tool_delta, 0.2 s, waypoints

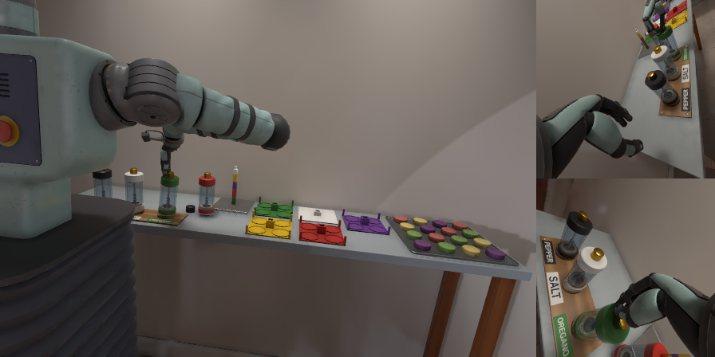R -308 239 938, 0 100 -1, -40 1 92, 0, tips 18 38 101, 19 46 104, 4 45 101. L -678 197 963, 0 100 0, -72 0 -70, 33, tips 13 -17 104, 20 -62 105, 6 -62 105. Base. Camera 1244, 2 24 97, 100 -8 0

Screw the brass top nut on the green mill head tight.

R500499500499500509501t496504499i499495498m501500501 L500500500500500500499t500501500i500500500m500499500 B500501500
